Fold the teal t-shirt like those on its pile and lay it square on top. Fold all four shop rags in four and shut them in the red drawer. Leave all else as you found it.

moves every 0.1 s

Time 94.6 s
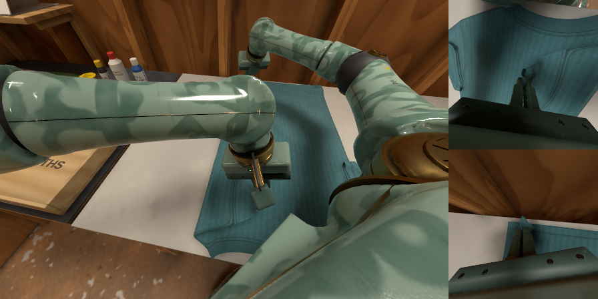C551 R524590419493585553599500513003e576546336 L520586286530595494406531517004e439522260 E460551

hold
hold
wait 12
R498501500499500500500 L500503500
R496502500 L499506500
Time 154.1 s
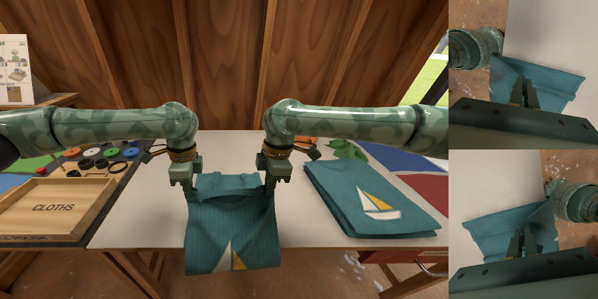C535 R531596324500600492501492400007e594534293 L473596323500600491499509600006e409535295 E500535

B516500501
B515500500
B514500500
B513500500
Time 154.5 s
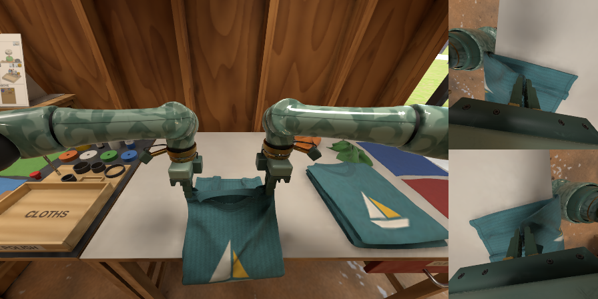C535 R531596324500600492501492400007e594533293 L473596323500600491499509600006e409535295 E500535

B511500500
B510500500
B509500500
B508500500
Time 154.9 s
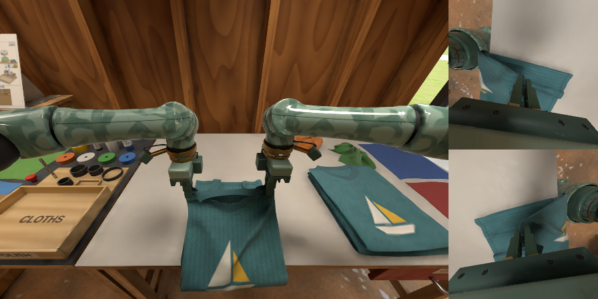C535 R531596324500600492501492400007e594534293 L473596323500600491499509600006e409535296 E500535

B506500500
B504500500
B503500500
hold
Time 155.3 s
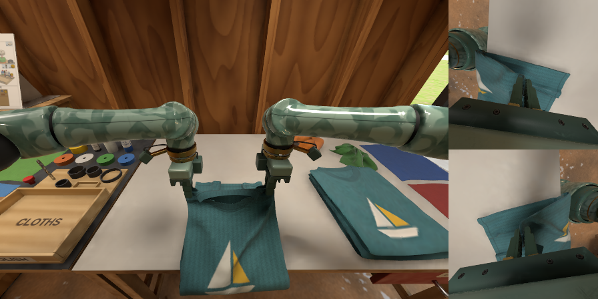C535 R531596324500600492501492400007e594534293 L473596323500600491499509600006e409535295 E500535

hold
hold
hold
hold
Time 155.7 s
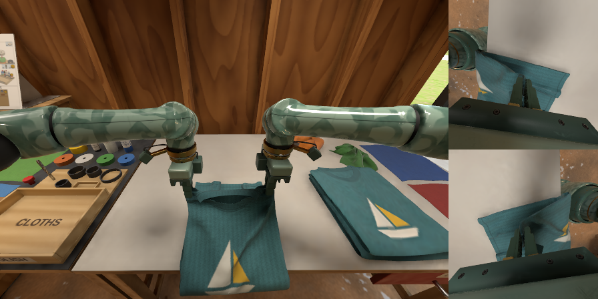C535 R531596324500600492501492400007e594534293 L473596323500600491499509600006e409535295 E500535

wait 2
R500500500 L500500500
R500504505497500500500 L500504505497500500500
R501509510494500500500 L501509510494500500500
R501512514492500500500 L501512514492500500500
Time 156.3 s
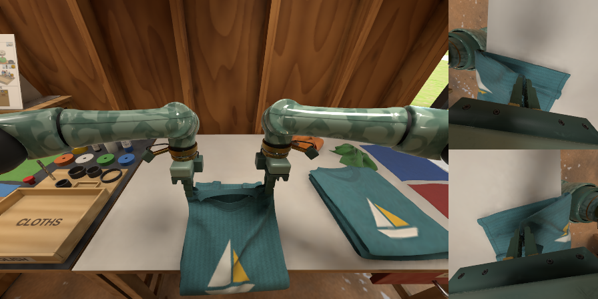C535 R531598326500599488501488401007e592535294 L473598325500599487499513599006e411536296 E500535

R501512514492500500500 L501513514492501500500
R501511513492500500500 L501512514492501500500
R501511513493501500500 L501511513493500500500
R501511513493501500500 L500511514493500500500
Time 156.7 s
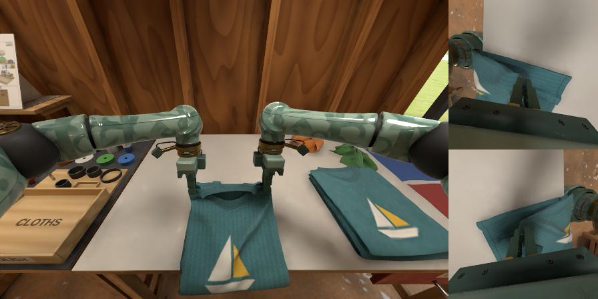C535 R532602331500597477501477403007e585540297 L473603331500597477500523597006e418541299 E500535

R501511512493500500500 L500512513493501500500
R500513511493500500500 L500514511493501500500
R500515509494500500500 L500515509494500501490
R500516508494500499500 L500515507495500501500
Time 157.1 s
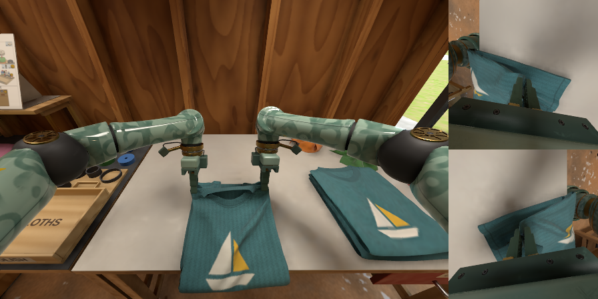C535 R532608336500594467500467406007e577545300 L473608336500594466500534594006e427547301 E500535

R500515507495500499500 L501515507495500500500
R500516507495500500500 L501516508494500500500
R501516508495500500500 L500515509494500500500e530521500
R500516508494500500500e468522502 L501515509495500500500e535523498
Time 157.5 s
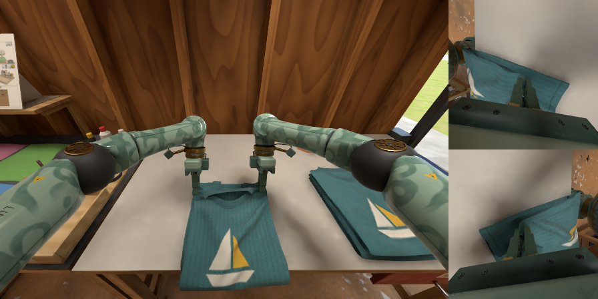C535 R532615340500591458500458409007e568551301 L474615340500591458500542591005e437554302 E500535

R500514507495500500500e464523500 L500515507495500501500e543521495
R500509503497500500500e476515500 L499510503497500501500e533512496
Re490505500 Le514504498
R500500500
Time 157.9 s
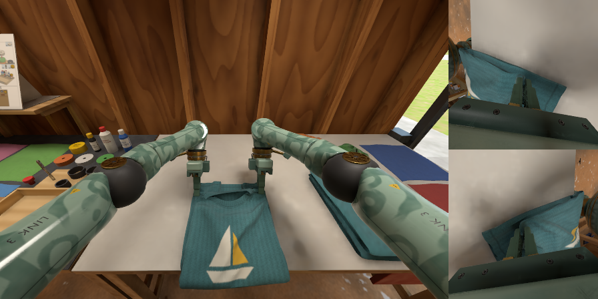C535 R532620342500588453500453412007e558558301 L473620342500588453500547588005e449560300 E500535

hold
hold
hold
hold
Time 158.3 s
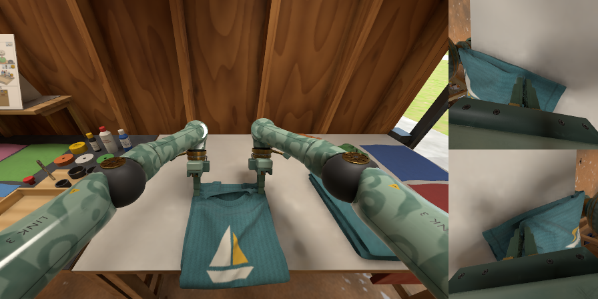C535 R532620342500589454500454411007e558558301 L473620342500588453500547588005e449560300 E500535

R501499499 L500499500
hold
R501499500
L500499500
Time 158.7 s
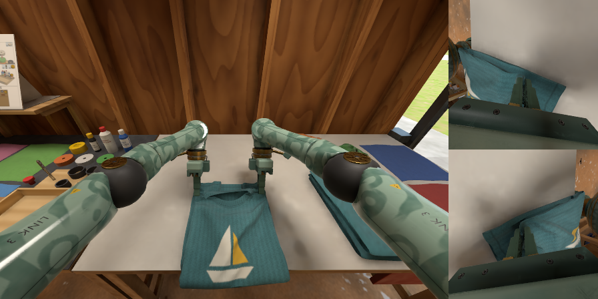C535 R532620342500589454500454411007e558558301 L473620342500588453500547589005e450560300 E500535

hold
hold
E500502
E500517
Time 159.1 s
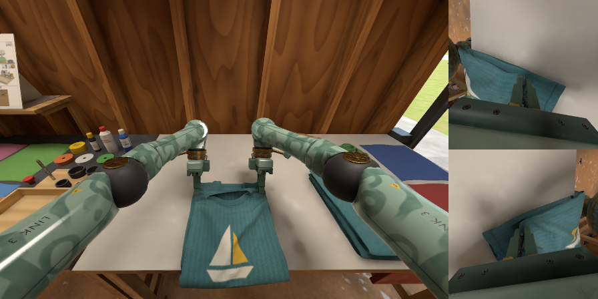C536 R532620342500589454500454411007e558557301 L473620342500589453500547589005e450559300 E500536

E500541
E500562
E500563
E500545
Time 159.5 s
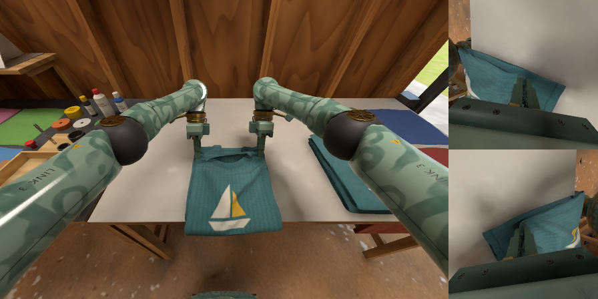C548 R532614344500589454500454411007e558552303 L474614344500589453500547589005e450554302 E500549

hold
hold
hold
hold
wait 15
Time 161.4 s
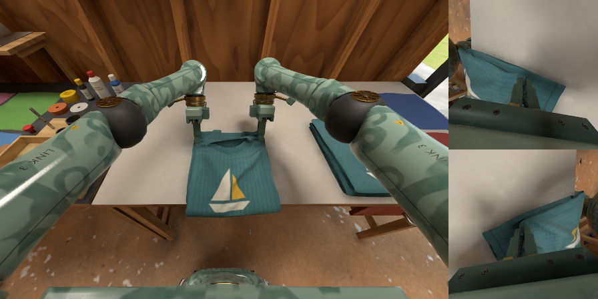C552 R532613344500589454500454411007e558551303 L474613344500589453500547589005e450553302 E500552

R500499502503500500505 L500499502503500500510
R500498505506500500517 L500498505506500500519
R500497507508500500500 L499497507508500500500
R500497507508500500512 L500498507508500499512
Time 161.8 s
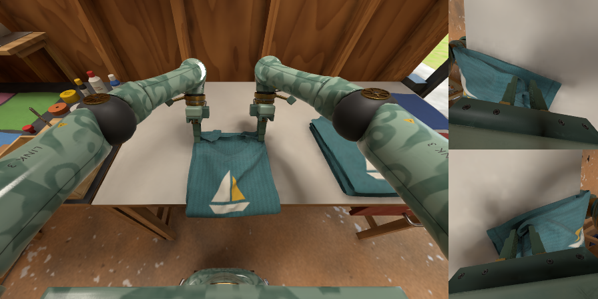C552 R532613346500592460500460408024e563550304 L473613346499592460500540592024e444552303 E500552

R499497507508500500500 L501498506508500499500
R499498508509500500500 L501497507509500499500
R500498510510500500500 L500497510510500500500
R501499513510500500500 L500498514510500500500
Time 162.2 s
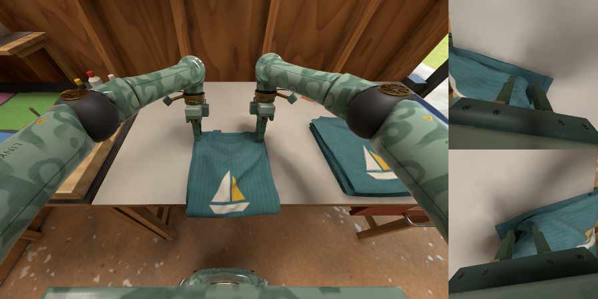C552 R532612350500596472500472404036e568548303 L474612350500596472500528596036e437550303 E500552

R500499515510500500500 L500499515510500500500
R500499515511500500500 L500500515511500500500
R500498515511500500500 L500499515511500500500
R500498515511500500500 L501498515511500499500
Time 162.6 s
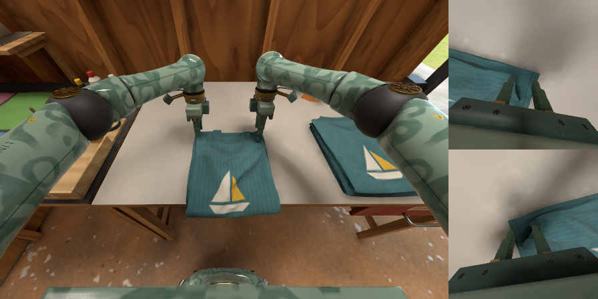C552 R532612356500599486500486401036e570547303 L474612356500599486500514599036e435549303 E500552

R500498515511500500500 L500498515511500499500
R501496514511500500504 L499497514511500500504
R505485510511500500500 L495485511511500500500
R509472507510500500504 L491472507511500500505
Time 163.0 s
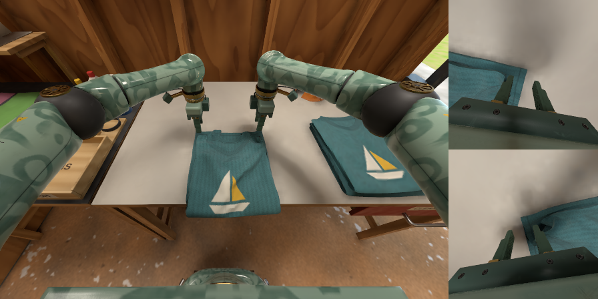C552 R533610362501600501500501400040e575546302 L473610362500600501500499600040e430548303 E500552

R511464504510500501500 L488464504510500500500
R512465501510500500500 L488466501509500500500
R513475488509500500500 L488475488509500500500
R512485473508500500504 L488484473509500500504
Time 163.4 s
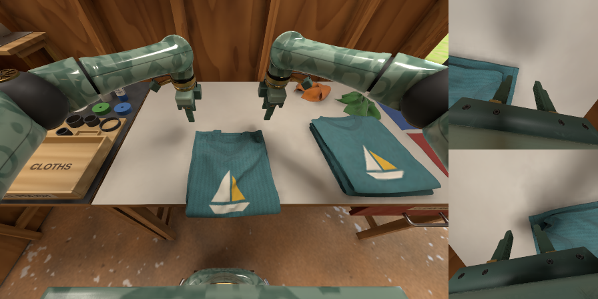C552 R538597361500599516500516401044e586539299 L468597361500599516500484599044e417541301 E500552

R512490464508500500500 L488489463508500499500
R512490462508500500500 L488490462507500499500e462488484
R512491463507500500500 L488490463507500500500
R513491463507500500504 L488490463507500500505
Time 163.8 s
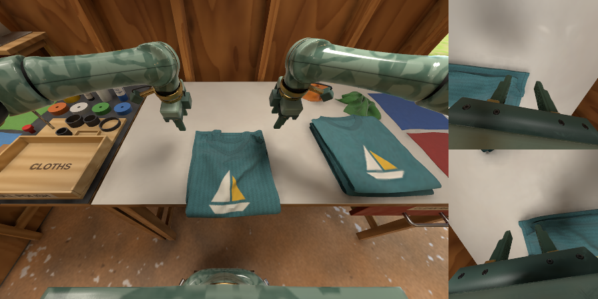C552 R543592347500596528500528404048e603535291 L463592347500596528500472596048e401536294 E500552

R513490463507500500500 L488490463507500500500
R512490462507500500503 L487490462507500500500
R512491463507500499500 L487490463507500500500
R511492466507500499500 L488491466507500500500
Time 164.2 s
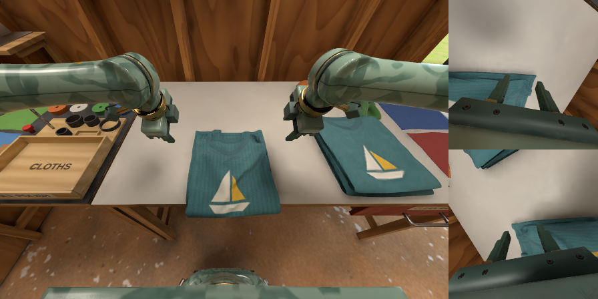C552 R548588332500592539500539408055e614534281 L458588331501592539500461592053e390533287 E500552

R507495478504500500500 L493495478
hold
R501501500
L500500501
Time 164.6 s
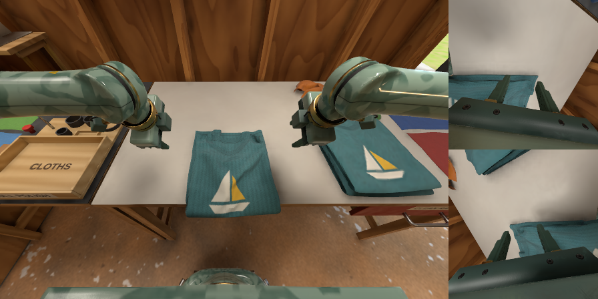C552 R550587326499591542500542409055e618533278 L456587326500591542500458591053e387532284 E500552

hold
hold
L500500499
L500500499
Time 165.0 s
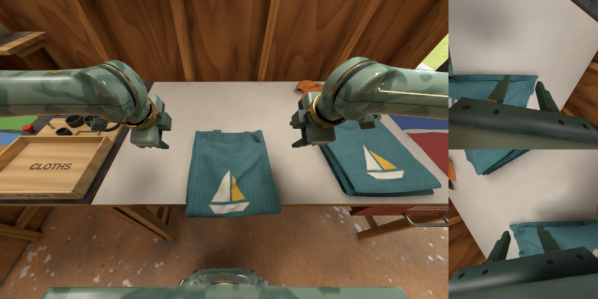C552 R550587326500591542500542409055e618533278 L456587326500591542500458591053e387532284 E500552

hold
hold
B497500500
B488499500
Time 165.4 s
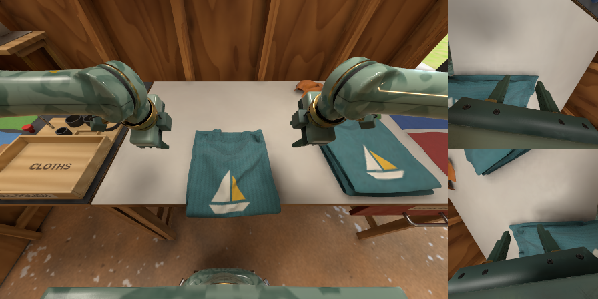C552 R550587326500591542500542409055e618533278 L456587326500591542500458591053e387532284 E500552

L500499498501500500500 B475497500
B461496500
R501497496 B450495500
B442495500
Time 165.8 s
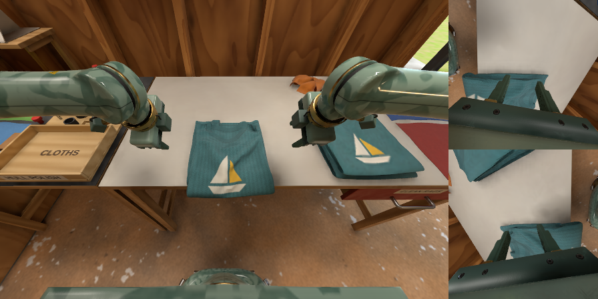C552 R550587326500591542500542409055e617533278 L456587326500591542500458591053e386532284 E500552

B436494500
B434494500
B436494500
B441495500
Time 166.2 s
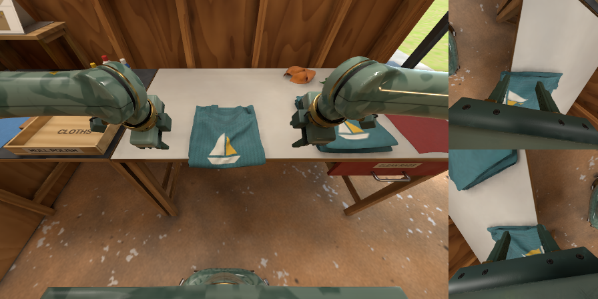C551 R550587326500591542500542409055e617533281 L456587326500590543500457590053e386532287 E500552

B448495500
B459496500
B471497500
B484499500
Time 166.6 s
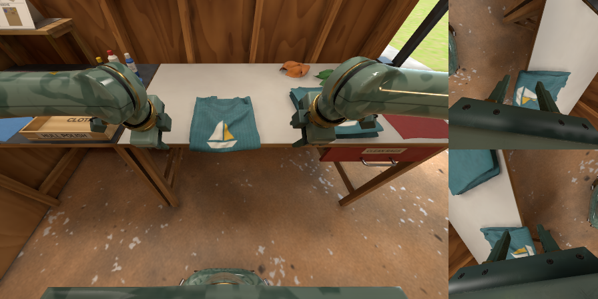C551 R550587326500591542500542409055e617533279 L456587326500590543500457590053e386532285 E500552

hold
hold
hold
hold
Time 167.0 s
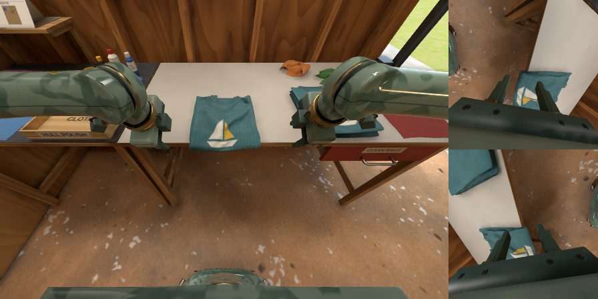C552 R550587326500591542500542409055e618533278 L456587326500591542500458591053e386532284 E500552

hold
hold
hold
R494509503506500500500 L504509503506500500503
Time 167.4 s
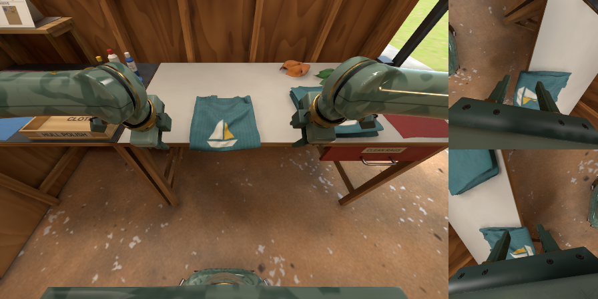C552 R550587326500590543500543410055e618533278 L456587326500590543500457590053e387532284 E500552

R487518506513500500503 L509517506512500500505
R483523508516500500500 L512522508515500500500
R482522508516500500500 L512522508516500499500
R482521508516500500500 L512522507516500499500
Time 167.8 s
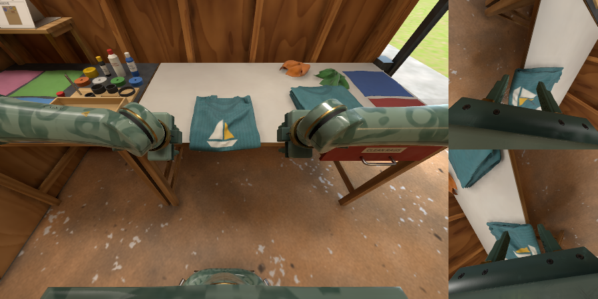C552 R543596330500579561500561421058e614541282 L461596329500579561500439579058e390540287 E500552

R483521507515500500503 L511521506516500499503
R483521507515500500500 L511520507516500499500
R484521507516500500500 L512521507515500499500
R483521507516500500500 L511521507515500500500
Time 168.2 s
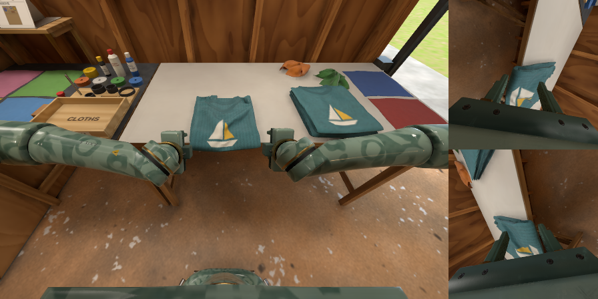C552 R537604333500566575500575434061e607552287 L465604332500566575500425566061e395552290 E500552

R483521507516500500503 L511521507516500500503
R483521507516500500500 L511521507516500500500e518527503
R483521506516500500500 L511520506516500500500e519526503
R484520506516500500500 L511520506515500499500e519527501
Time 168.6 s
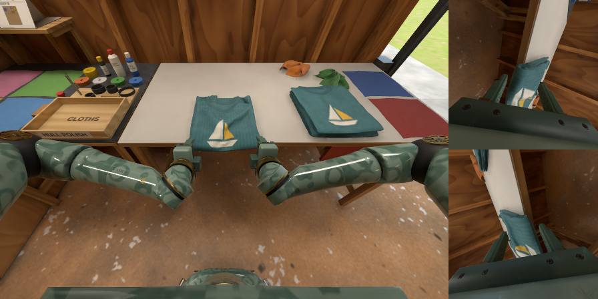C552 R529614336500545589500589455064e598565289 L470614336500544590500410544064e402563291 E500552

R485519507515500500500 L510519507514500499500e518526499
R490513512509499500500 L507513512509500500500e514513501
R496507518 L503507517504500500500e509499504
R500503522501500500500 L501504521
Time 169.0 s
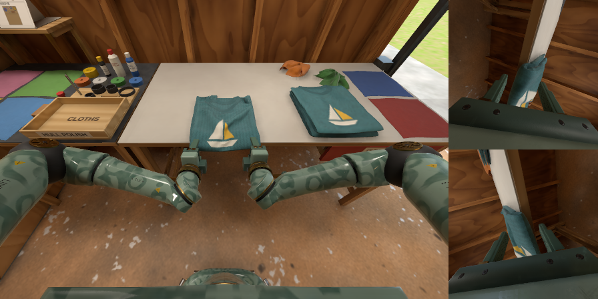C552 R525619342500534594500594466064e591571291 L472619342500534594500406534064e408569292 E500552

R500503522 L500504522
R500503522e494491507 L500503522
R500502520 L500503520
R501502512 L500502512
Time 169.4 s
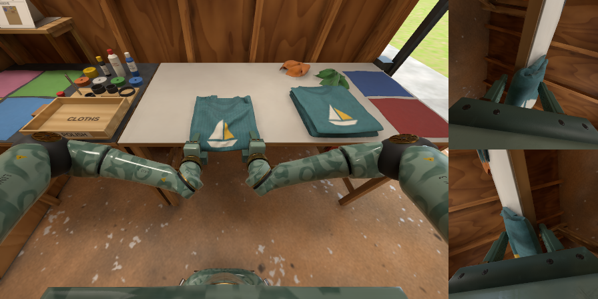C552 R525621351500534594500594466064e589568293 L472621351500534594500406534064e410567294 E500552

R500500504 L500500504
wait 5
L500500500
hold
hold
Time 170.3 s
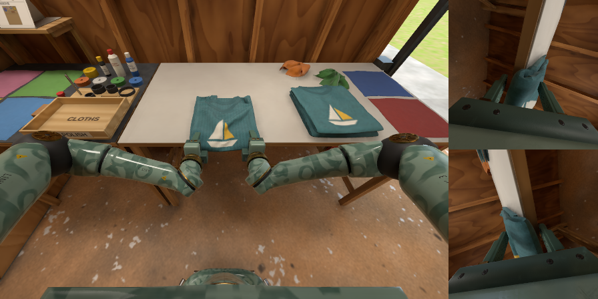C552 R525621351500534594500594466064e588567293 L472621351500534594500406534064e410566294 E500552

hold
R500497499500500500496 L500497499500500500496
R500495499500500500490 L500495499500500500490
R500493499 L499493499
R500492499500500500493 L499493499500500500492
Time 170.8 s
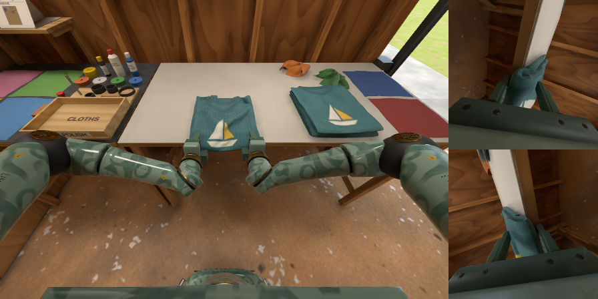C552 R525619351500534594500594466054e589567293 L472620351500534594500406534054e410566294 E500552

R500493499 L500493499
R500493499 L500493499e500495502
hold
hold
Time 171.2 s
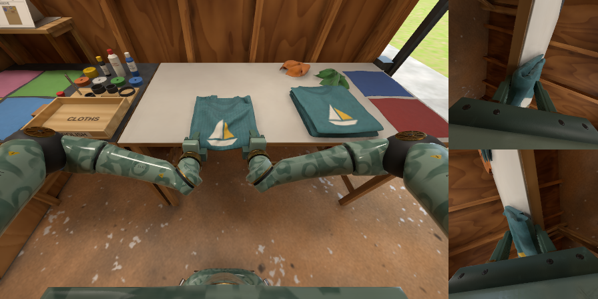C552 R525617351500535594500594465048e590566293 L472617351500534594499406534046e409564294 E500552

hold
R500500500500500500491 L500500499500500500493
hold
hold
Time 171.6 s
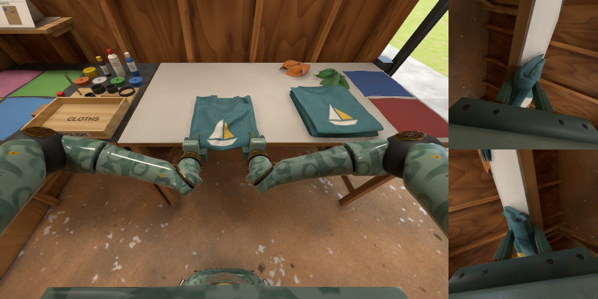C552 R525617350500535594500594465039e590566293 L472617351500534594499406534039e409564294 E500552

R500498500
hold
hold
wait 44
R500500500500500500490 L500500499500500500490
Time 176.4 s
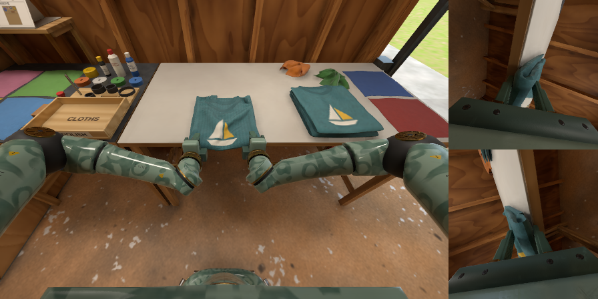C552 R525617351500535594500594465039e590566293 L472617351500534594499406534039e409564294 E500552

hold
hold
hold
R500500499501500500490 L500500499500500500490
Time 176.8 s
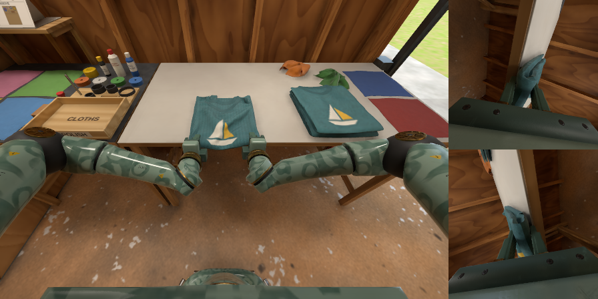C552 R525617351500535594500594465029e590566293 L472617351500534594499406534029e409564294 E500552

R500502499 L500502499
R500503499500500500490 L500503499500500500490
R500504499 L500503499
R500504498500500500495 L500503498500500500494
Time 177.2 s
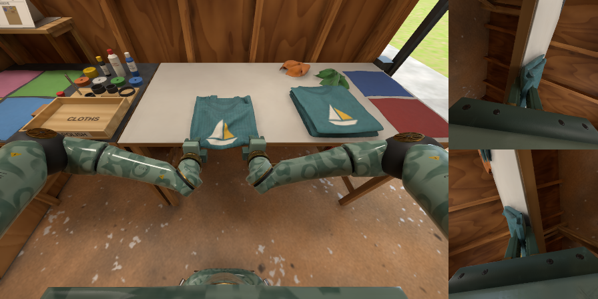C552 R525618350500534594500594466011e590567293 L472619350500535594500406535012e409565294 E500552

R501503498500500500495 L500503498500500500494
R501503498 L500502498500500500495
L500501499500500500495
hold
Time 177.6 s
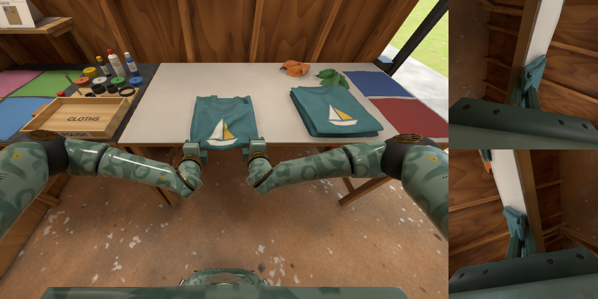C552 R525618350500533594500594467008e590567293 L472619350500534594500406534009e410566294 E500552

hold
hold
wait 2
R500494502e500492503 L500492503
R500485505 L500483506
